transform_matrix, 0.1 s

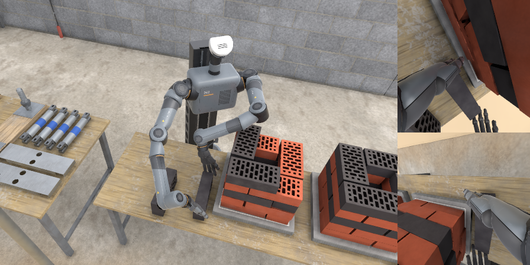R 629 -205 196, -27 96 -11, 21 -6 -98, 29, tips 58 103 74, 33 143 97, 6 155 99, -23 157 76. L 466 -143 182, 93 -22 -29, 20 -35 92, 32, tips 58 -103 74, 33 -143 96, 6 -161 90, -23 -154 82. Base. Camera 1295 -533 1455, -65 24 -72, 30 95 5
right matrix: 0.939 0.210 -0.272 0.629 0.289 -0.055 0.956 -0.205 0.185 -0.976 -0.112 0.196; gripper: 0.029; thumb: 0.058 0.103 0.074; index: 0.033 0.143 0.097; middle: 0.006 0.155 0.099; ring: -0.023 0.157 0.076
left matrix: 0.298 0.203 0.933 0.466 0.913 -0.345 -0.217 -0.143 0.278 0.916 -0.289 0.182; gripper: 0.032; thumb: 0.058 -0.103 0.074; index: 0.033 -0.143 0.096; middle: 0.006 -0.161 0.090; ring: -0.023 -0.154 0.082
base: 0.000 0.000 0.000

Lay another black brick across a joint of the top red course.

right matrix: 0.962 0.113 -0.248 0.622 0.252 -0.020 0.968 -0.193 0.104 -0.993 -0.047 0.207; middle: 0.006 0.155 0.100; ring: -0.021 0.139 0.103
left matrix: 0.253 0.133 0.958 0.484 0.933 -0.297 -0.205 -0.145 0.257 0.946 -0.199 0.200; gripper: 0.017; index: 0.033 -0.142 0.097; middle: 0.006 -0.149 0.105; ring: -0.021 -0.138 0.102
base: 0.000 0.000 -0.002
